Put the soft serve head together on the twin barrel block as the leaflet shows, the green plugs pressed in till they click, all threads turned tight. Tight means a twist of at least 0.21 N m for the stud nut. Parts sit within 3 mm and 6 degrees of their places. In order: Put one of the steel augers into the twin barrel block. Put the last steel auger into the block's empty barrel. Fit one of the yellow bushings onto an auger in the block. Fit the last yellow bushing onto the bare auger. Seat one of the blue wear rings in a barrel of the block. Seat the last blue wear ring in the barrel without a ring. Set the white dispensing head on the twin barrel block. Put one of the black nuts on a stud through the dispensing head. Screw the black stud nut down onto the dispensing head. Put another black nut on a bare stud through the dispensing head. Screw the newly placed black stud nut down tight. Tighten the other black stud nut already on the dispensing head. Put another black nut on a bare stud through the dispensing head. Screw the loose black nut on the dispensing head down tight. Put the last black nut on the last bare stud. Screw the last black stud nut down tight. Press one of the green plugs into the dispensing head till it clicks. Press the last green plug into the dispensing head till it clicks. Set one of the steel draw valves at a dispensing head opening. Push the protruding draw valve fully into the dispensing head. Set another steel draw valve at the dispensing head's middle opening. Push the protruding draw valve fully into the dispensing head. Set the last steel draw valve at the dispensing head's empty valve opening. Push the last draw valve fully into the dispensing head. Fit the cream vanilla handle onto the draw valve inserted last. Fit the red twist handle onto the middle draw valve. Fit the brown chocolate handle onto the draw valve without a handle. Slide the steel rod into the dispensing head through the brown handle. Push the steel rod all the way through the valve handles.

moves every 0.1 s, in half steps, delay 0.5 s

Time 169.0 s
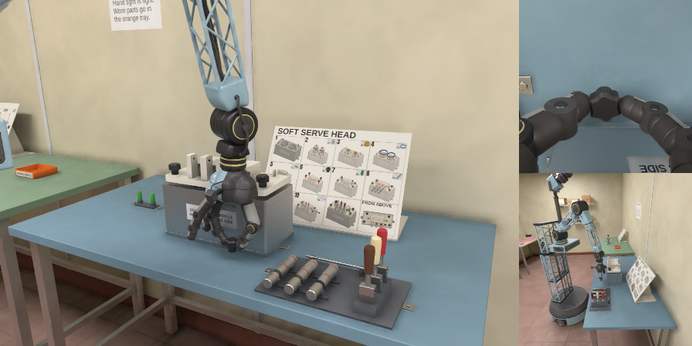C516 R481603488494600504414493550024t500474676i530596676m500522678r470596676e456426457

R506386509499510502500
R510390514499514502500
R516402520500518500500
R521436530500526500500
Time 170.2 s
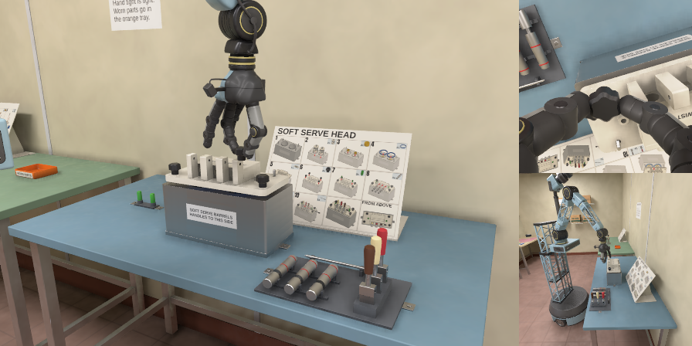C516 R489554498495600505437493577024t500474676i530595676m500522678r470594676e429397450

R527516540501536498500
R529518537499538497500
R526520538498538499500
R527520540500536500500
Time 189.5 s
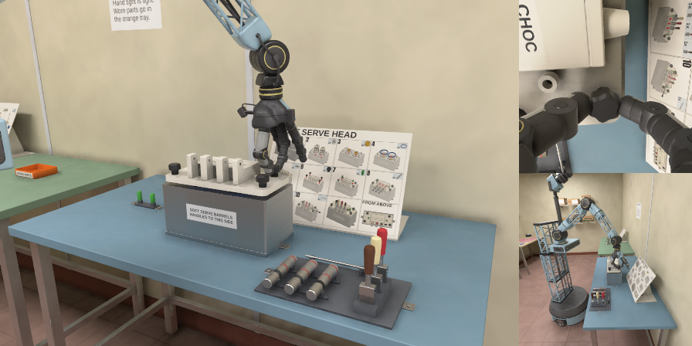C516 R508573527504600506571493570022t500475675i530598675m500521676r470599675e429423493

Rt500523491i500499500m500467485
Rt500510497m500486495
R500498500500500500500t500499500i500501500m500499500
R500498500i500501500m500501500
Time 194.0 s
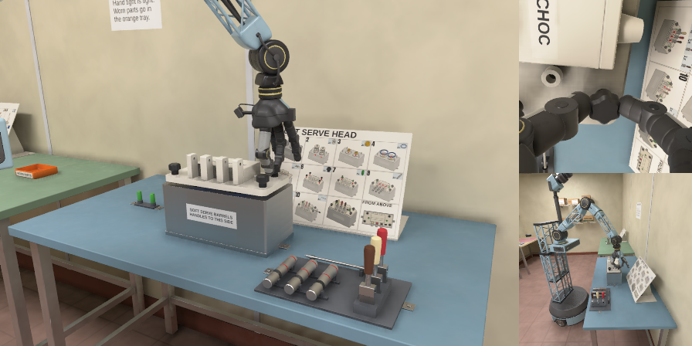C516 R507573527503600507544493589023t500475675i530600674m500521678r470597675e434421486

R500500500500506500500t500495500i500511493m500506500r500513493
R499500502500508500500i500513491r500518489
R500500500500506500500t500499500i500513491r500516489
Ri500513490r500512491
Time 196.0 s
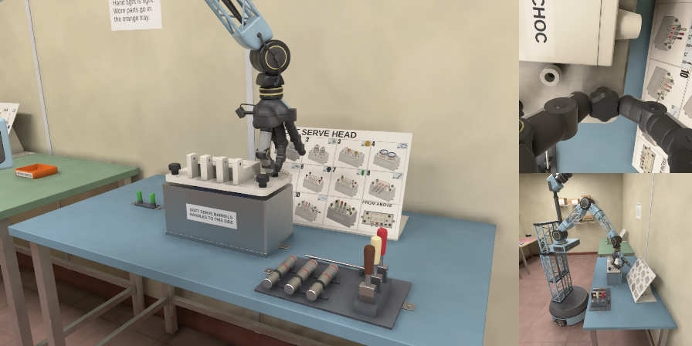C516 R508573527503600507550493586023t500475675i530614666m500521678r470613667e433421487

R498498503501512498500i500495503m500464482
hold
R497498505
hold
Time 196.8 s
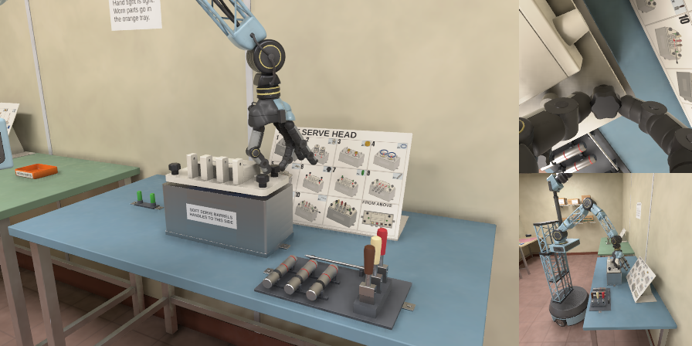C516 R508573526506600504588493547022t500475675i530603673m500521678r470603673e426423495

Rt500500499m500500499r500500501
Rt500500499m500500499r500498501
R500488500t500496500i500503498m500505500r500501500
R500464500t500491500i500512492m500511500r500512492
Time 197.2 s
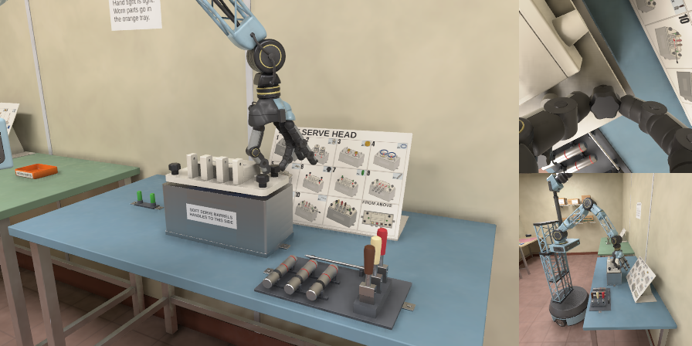C516 R508572526506600503589493546026t500473676i530602673m500523678r470603674e426423496

R497442512501492498500t500488500i500514491m500513500r500517488e474472493
R494436536499480497500t500488500i500514490m500512500r500515489
R489442562497468498500t500493500i500511491m500507500r500511491
R486454586495456497500r500507494
R483464598493450496500i500505496
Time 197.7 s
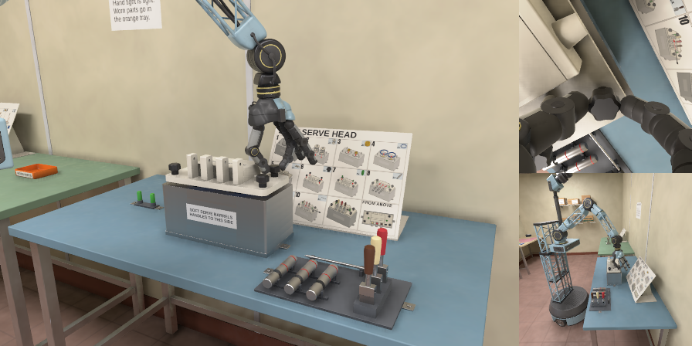C516 R508572527506600503589493546029t500472675i530603673m500524678r470602674e426423496

R483468603494448494500
R482470604497446493500r500502499
R483470603497446493500
R482474604499446494500
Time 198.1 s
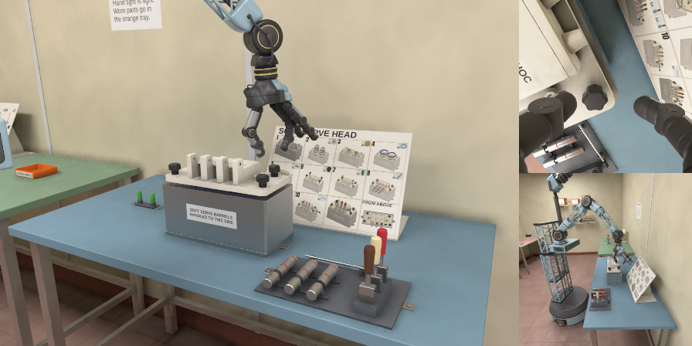C516 R507558536507600504580492560056t500459675i530621660m500539678r470621660e419418496

R482484607499446494500
R484506601500448493500e499536532
R484532596500452493500
R484558589501454494500
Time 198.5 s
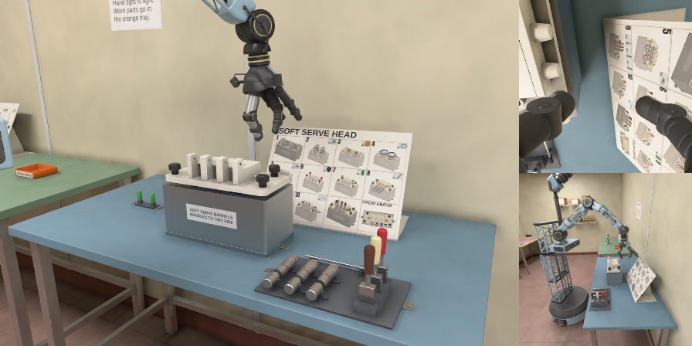C516 R503552557510599503551492586057t500459675i530624657m500539678r470625657e416420500

R487572581503458495500
R489582566503464495500
R491592551503474495500
R494602539502480497500
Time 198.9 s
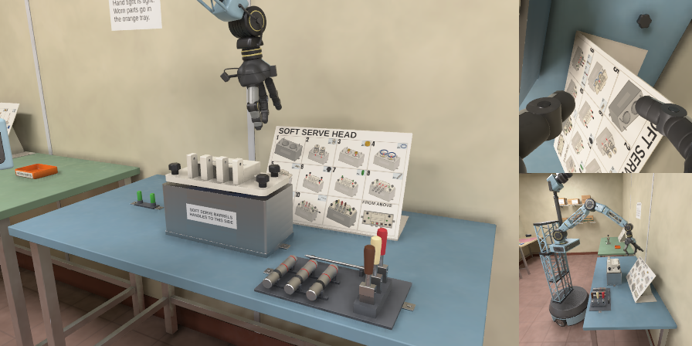C516 R499550578512599506515492599057t500459675i530624657m500539678r470624658e416428507

R496606528504486498500
R497606519504488498500
R498604515504492498500
R498594511501494498500
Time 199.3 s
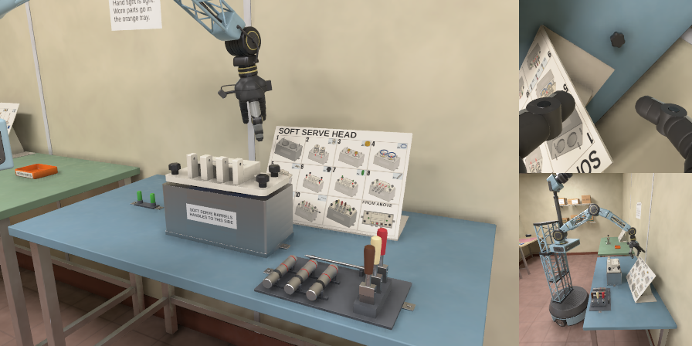C516 R496565595513599510486492599057t500459675i530624657m500539678r470624658e420442514

R500576507501496498500
R500550504
R500522500
hold
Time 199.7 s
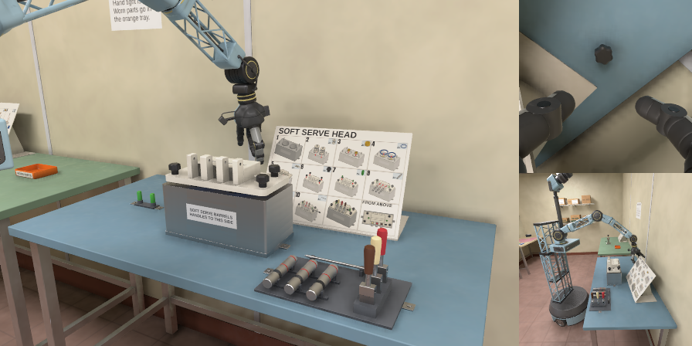C516 R495584600514598512476492597057t500459675i530624657m500539678r470624658e424453518

hold
hold
R504524500t500502500m500497500
R507548500t500506500m500494500
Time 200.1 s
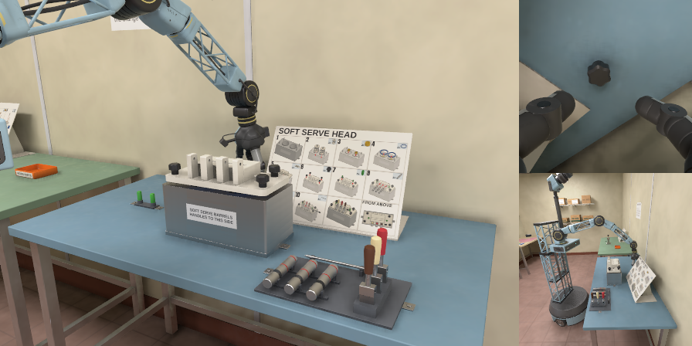C516 R495601602514598513473492596057t500459675i530624657m500539678r470624658e426465521

R507558497500498500500t500509500m500491500
R503546499t500511500m500489500
R501540498t500511500m500489500e500532507
R500538500t500511500m500489500
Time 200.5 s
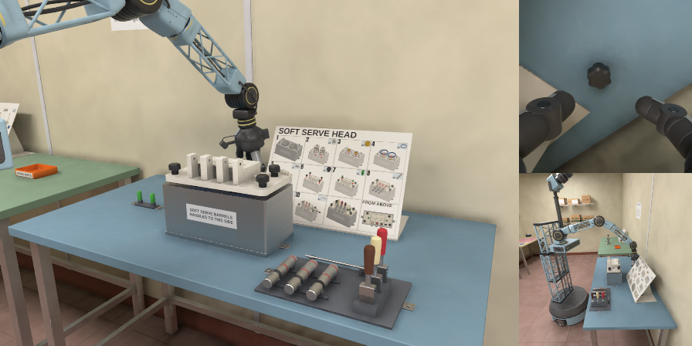C516 R495601602514598513473491596057t500459675i530624657m500539678r470624658e427466521

R500524500t500511500m500489500
R500508500t500501500m500497499
Rt500502499i500497503m500493497r500498502
Rt500505497i500493506m500488495r500493505
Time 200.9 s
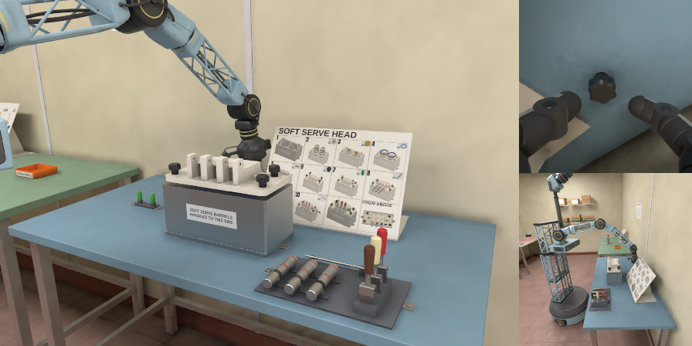C516 R496612602514598513472491596037t500468675i530624657m500529678r470624658e428475522

Ri500493506m500490496r500490508
Rt500508498i500492506m500489497
R500496500i500492506r500492506
R500476500i500492506r500492505
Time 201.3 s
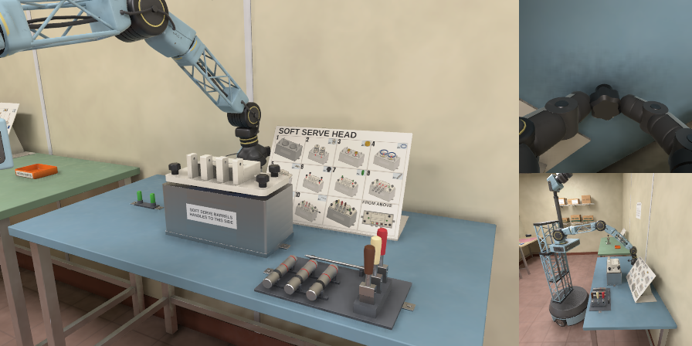C516 R496616602514598513472491596025t500475676i530624657m500523679r470624658e428477522

R498454496i500492505r500492505
R488442485500502500500i500493504r500492505
R477442473500504500500i500495503r500492504
R462434459500506500500i500494503
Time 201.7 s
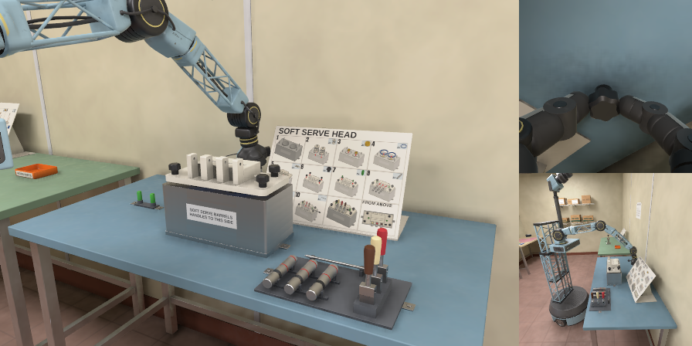C516 R496616602514598513472491596024t500474675i530615665m500522678r470614666e428477522

R452426449497506501500i500494503r500496502
R445420442497506501500r500495502
R445422442497508501500i500495502
R445422442497508501500
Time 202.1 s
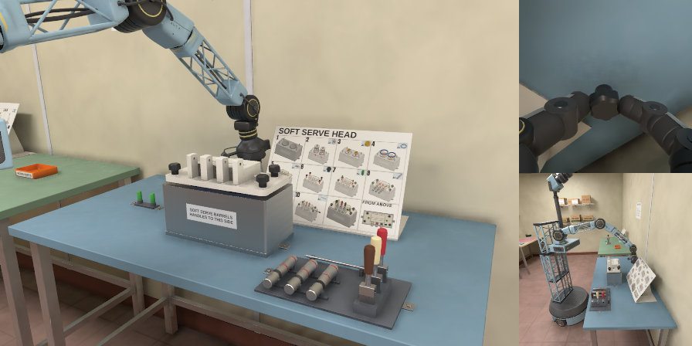C516 R495609601514598513472491596024t500475676i530606671m500522678r470605671e427470521

R444424439496508502500i500496502
R444424439496508502500
R444424439494508501500e439416469
R443424441496508500500e436420467
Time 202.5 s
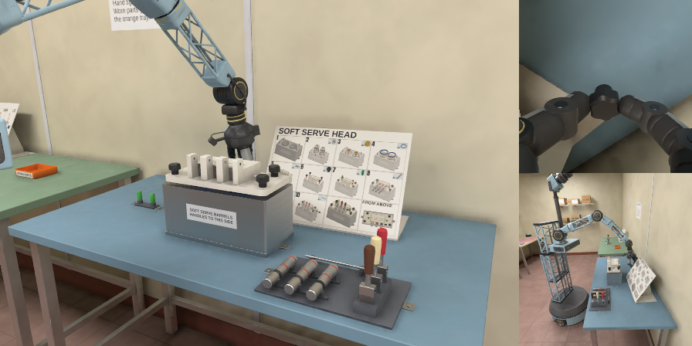C516 R485592590515598513477491597024t500475676i530600674m500522678r470597675e418443516

R441430439497508501500e439424462
R439446436496508502500
R442464435494508501500
R449492446494506501500
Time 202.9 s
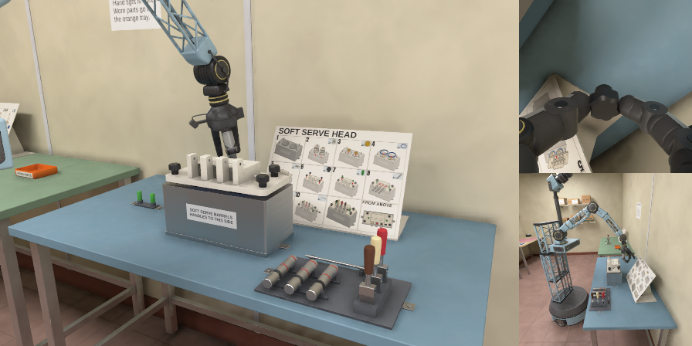C516 R473576577516598511482492598024t500475676i530595676m500522678r470595676e407423508

R462512459497504501500
R481516478
R493506493497502501500
hold
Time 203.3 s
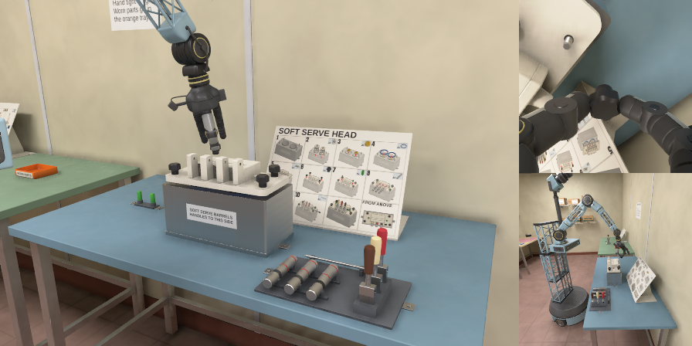C516 R461563564516598509488493599024t500475676i530595676m500522678r470595676e396409500

R500500500
hold
hold
R500512500502500501500
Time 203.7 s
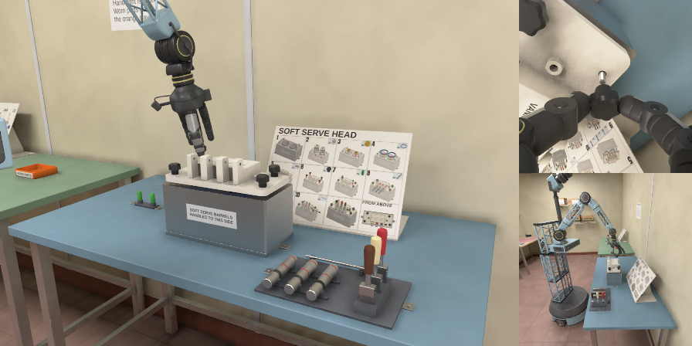C516 R455565557517598508490494599024t500475676i530595676m500522678r470595676e393407499

R500526500504500500500
R501530498
R501524498
R500520500500502500500
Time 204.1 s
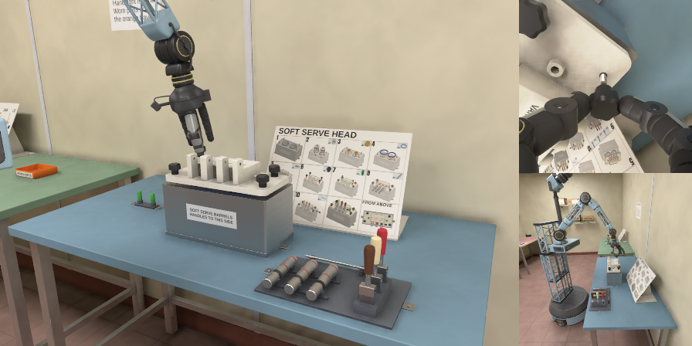C516 R455565557517598506491495599024t500475676i530595676m500522678r470595676e392407500

R500516500500508500500
R500508500500524500500
R500502500500538500500
R501502503500552500500
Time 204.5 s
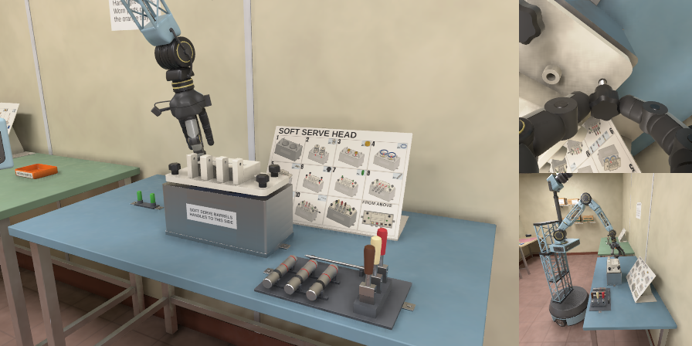C516 R455569557516598508491493599024t500475676i530595676m500522678r470595676e395409501

R501502503500560500500
R501502503500564500500
R502502501500564500500
R502502501500556500500e456530536
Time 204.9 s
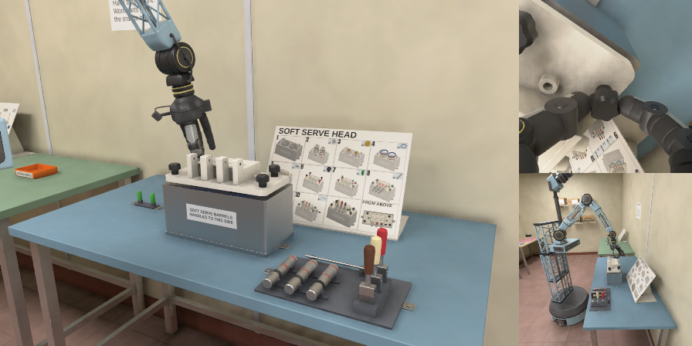C516 R454572557517598506502493600024t500475676i530595676m500522678r470595676e392411505

R502500501500546500500
R500496500498530499500
R500492500498516499500
R500492500
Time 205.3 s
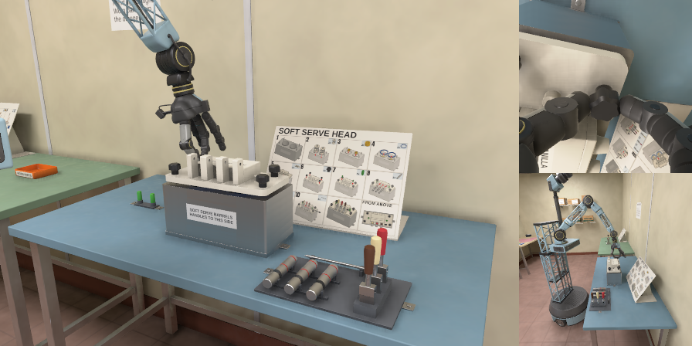C516 R455572557518598499543493590024t500475676i530595676m500522678r470595676e383416512

hold
hold
R501496498500502500500t500505498m500491497
Rt500502499m500497499
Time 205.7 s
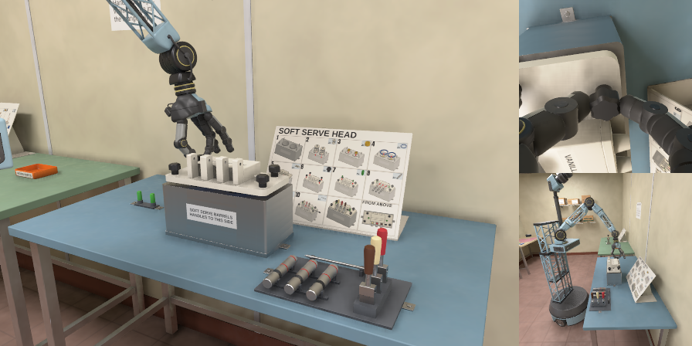C516 R455571557517598494566494575024t500475676i530595676m500522678r470595676e378420516

R501498498t500499500m500501500
hold
R500500500t500499500m500501500
R500502500499500502500t500499500m500501500
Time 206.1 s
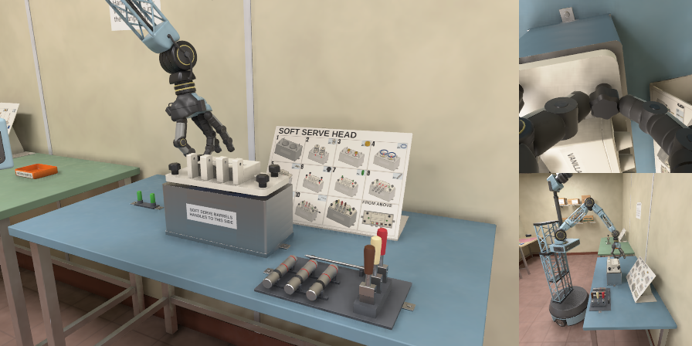C516 R455571557517598493568494573024t500475676i530595676m500522678r470595676e377420516

R505508503492504516500t500497500m500503500
R510514506487506532500t500493500i500510495m500507500r500510495
R515520507481508542500t500491500i500517491m500509500r500519489
R513518506480508547500t500489500i500517490m500511500r500520488
R510516506481506545500i500515490r500518488
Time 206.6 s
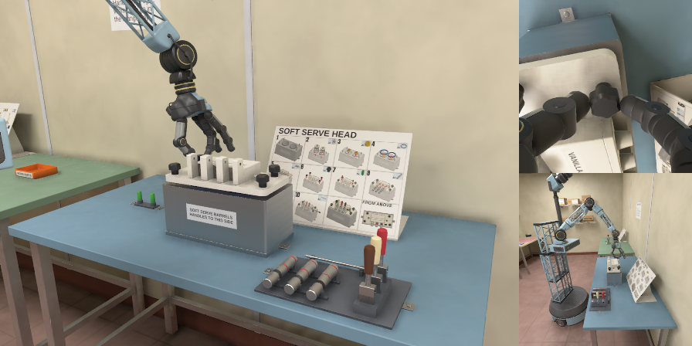C516 R455571557516598493568494573028t500473676i530595676m500524679r470595676e378420516

R510514506484504537500i500512491r500511492
R505510503491502522500i500510492r500507494
hold
Ri500503497r500505496
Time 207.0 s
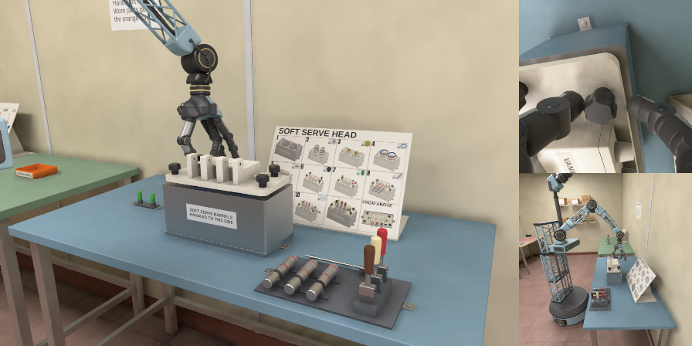C516 R456574558490598480569521569046t500464676i530610669m500534679r470611667e394430519

Ri500502498
Rr500503497
Ri500504497
R500500514
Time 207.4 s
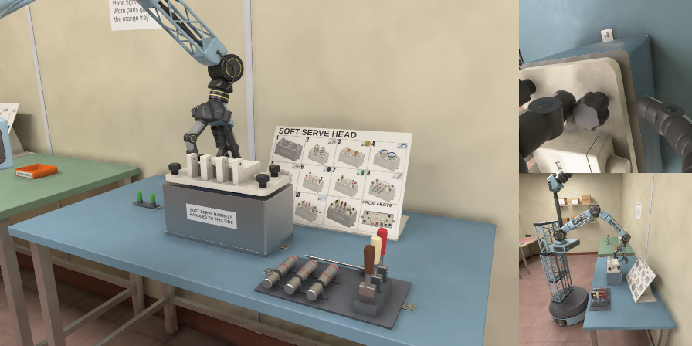C516 R457576559474593473565537566055t500460676i530623659m500538679r470621661e405439521

R501500540i500502498
R505500555
R522500552
R540500530t500505499
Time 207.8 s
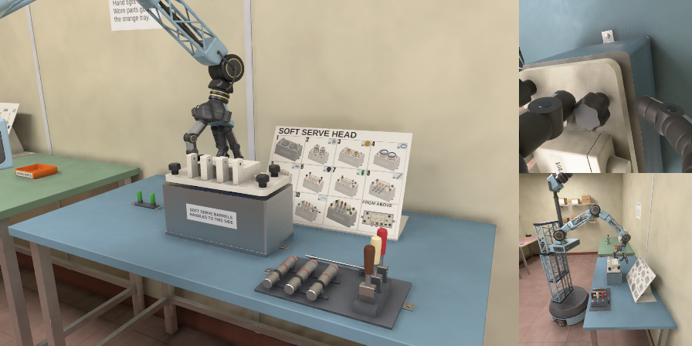C516 R457576559474593474565537566055t500460676i530623659m500538679r470624657e405439521

R556500502t500506499
R556500474t500506499
R546500446e519494488
R517502440
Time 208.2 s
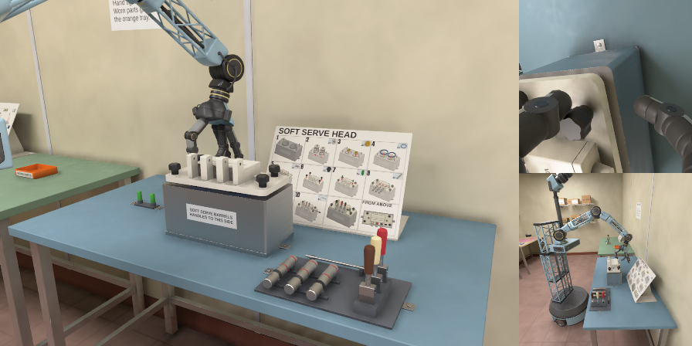C516 R458576568474593474565537566059t500455677i530625656m500538679r470624657e406445523

R483500452t500494501
R460500473t500494501
R446500496t500492501
R444500526t500492501
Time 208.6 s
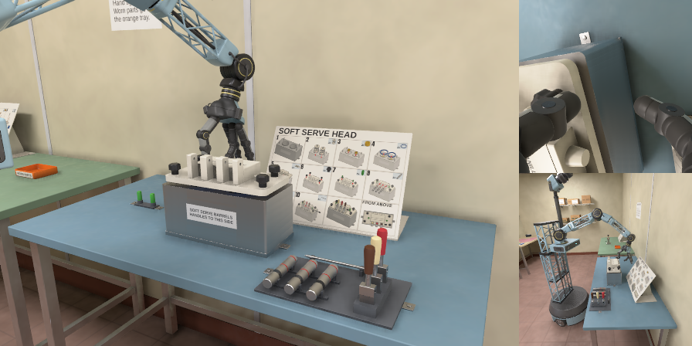C516 R467576566473593474566538565049t500466674i530625657m500538679r470624657e411448522

R453498553500500500500t500495501
R483498558
R516500546t500504500
R542500524t500504500
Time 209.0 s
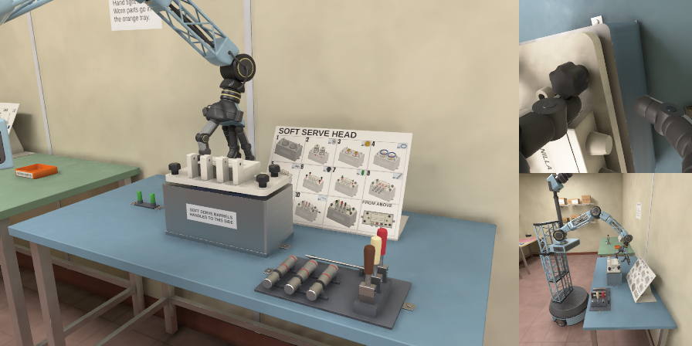C516 R463576558473593474565537566054t500461675i530625657m500538679r470624657e408442521

R554500501t500505499
R554500475t500506499
R546502446t500504499
R524504432t500498501e507478485
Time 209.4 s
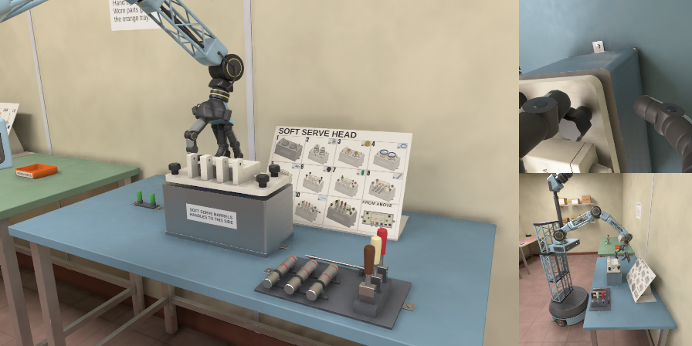C516 R458576568474593474565537566060t500454676i530625657m500538679r470624657e406445523

R486500447t500494502e488466490
R458500473t500495501e472466496
R446500496t500494501e466472502
R445500524t500493501e468490510
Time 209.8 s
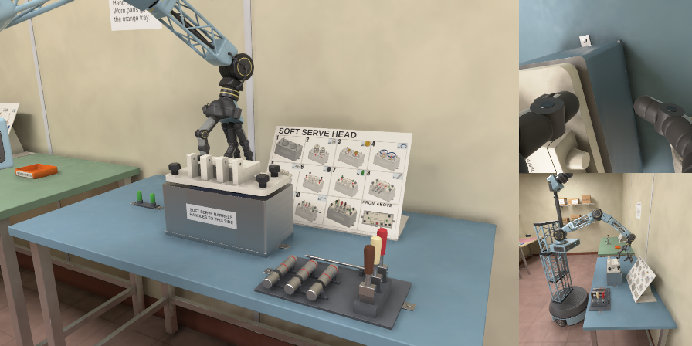C516 R467576566473593473566538565049t500466674i530625657m500538679r470624657e412448522

R454498551e473508516
R483500558
R515500547t500505500
R541500526t500505500
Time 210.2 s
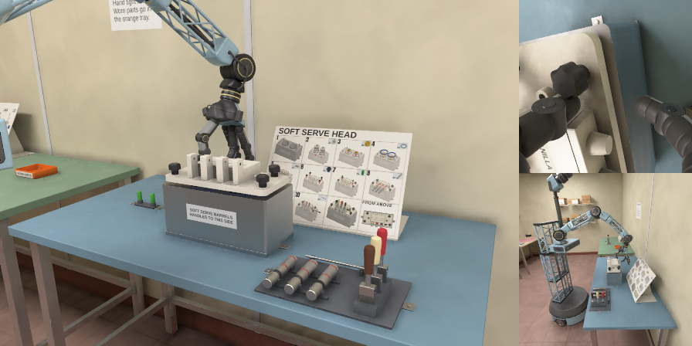C516 R463576558473593474565537566054t500460676i530625657m500538679r470624657e408442521

R554500501t500505499
R554500475t500506499
R546500446t500504499
R524504432t500498501
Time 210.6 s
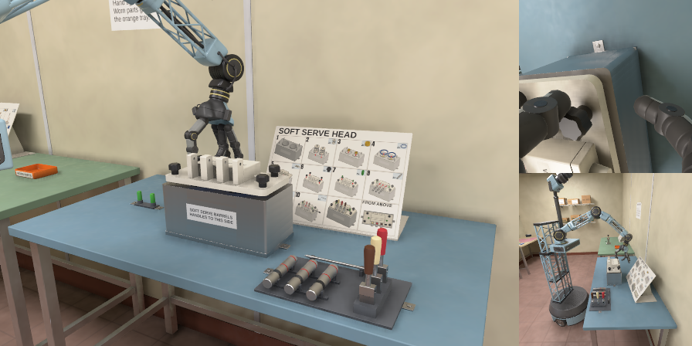C516 R458576568474593474565537566060t500455677i530625657m500538679r470624657e405445524

R486502447t500494501
R459500474t500494501
R446498499t500494501
R449498513t500493501
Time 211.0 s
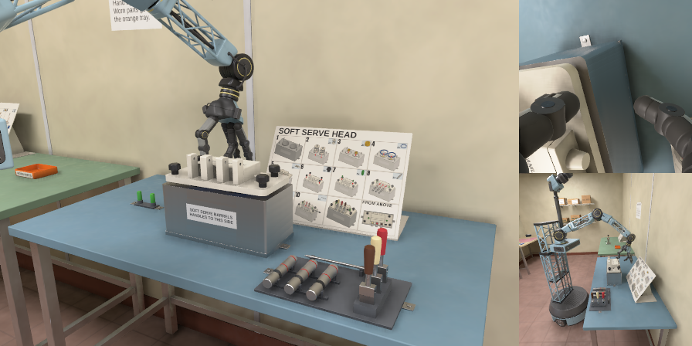C516 R467576566473593474566538565048t500467674i530625657m500538679r470624657e411448522

R465498518
R489500510
Rt500502500
R503500499t500503500
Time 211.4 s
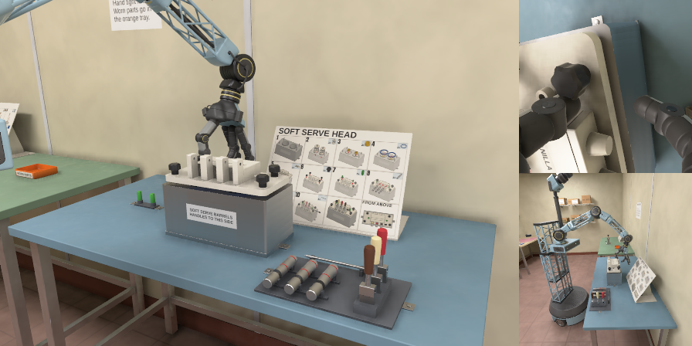C516 R463576558473593474565537566054t500460676i530625657m500538679r470624657e409442520

R498500511t500504500e495508508
R493500531
R497500546t500506499
R515500547t500508499
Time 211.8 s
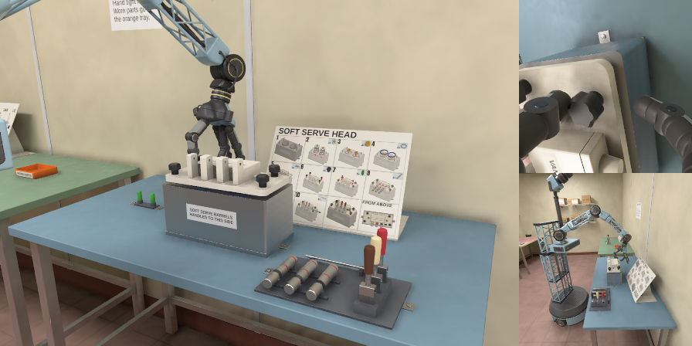C516 R458576560473593474565537566060t500455676i530625657m500538679r470624657e406441521

R539500529t500509498
R554500504
R556500474t500508499
R546500446
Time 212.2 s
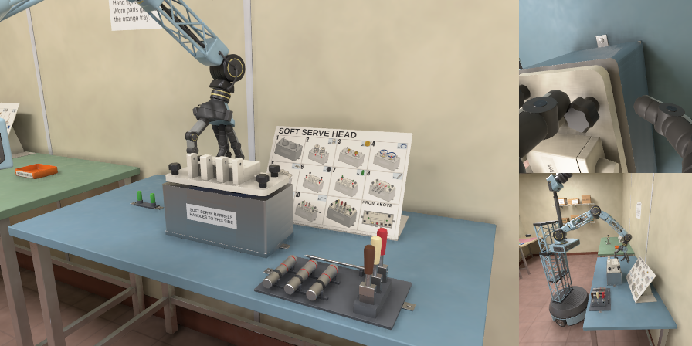C516 R457576565473593474565537566061t500454677i530625657m500538679r470624657e405443523

R515500443t500498501
R482498453t500496501
R460500473t500494501
R447500498t500492501e464478505
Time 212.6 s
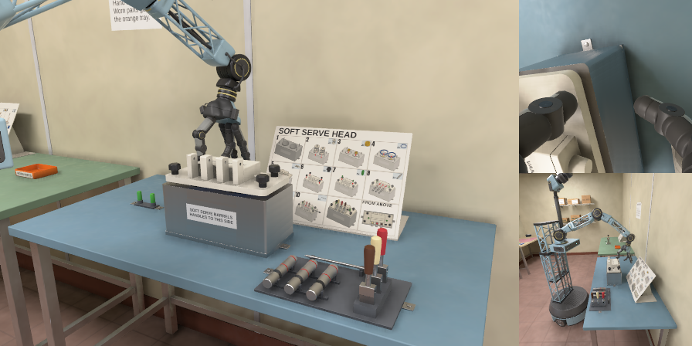C516 R465576569473593473566538565050t500465674i530625657m500538679r470624657e410449523

R449500513t500491501e465490511
R464498520t500494501
R488498511
hold
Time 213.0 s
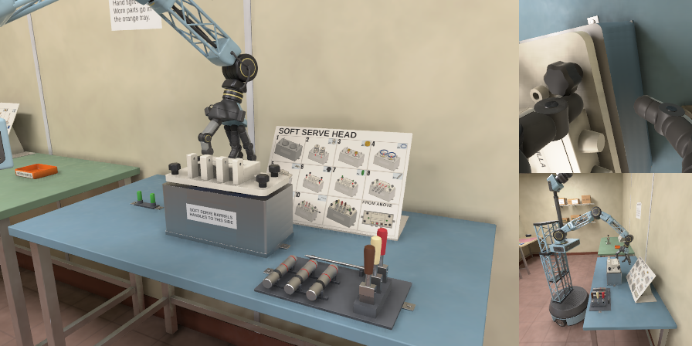C516 R465576559473593474565537566048t500467675i530625657m500538679r470624657e410442520

R504500498t500503500
R498500511
R493500531t500505499
R496500547
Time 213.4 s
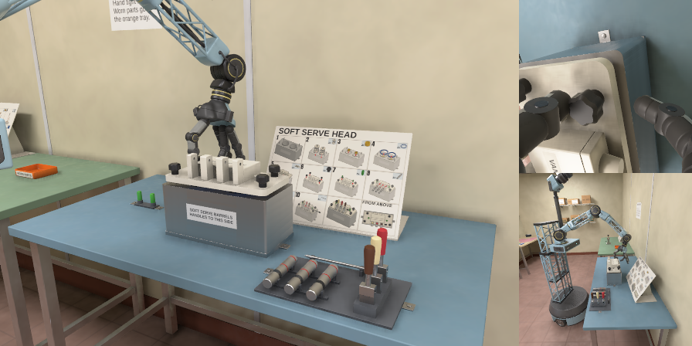C516 R458576560474593474565537566060t500455676i530625657m500538679r470624657e405441521

R514500549t500508499
R539500529t500509499
R554500501t500509499
R557498477t500508499
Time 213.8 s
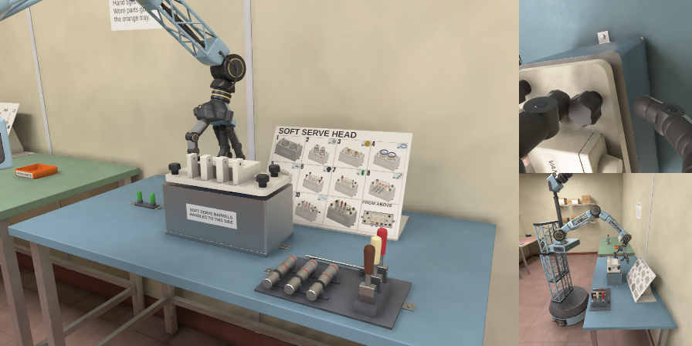C516 R458576562473593474565537566061t500454677i530625657m500538679r470624657e405442522

R549500455
R524502451t500498500
R498500458t500496500
R481498467t500495501
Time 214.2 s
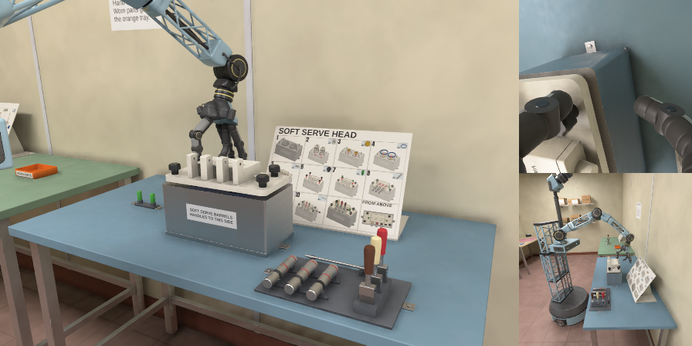C516 R461576571473593474566537565054t500461676i530625657m500538679r470624657e408448524

R470498476t500495501
R458498492t500494501e469480504
R454500509
R458500526t500496501
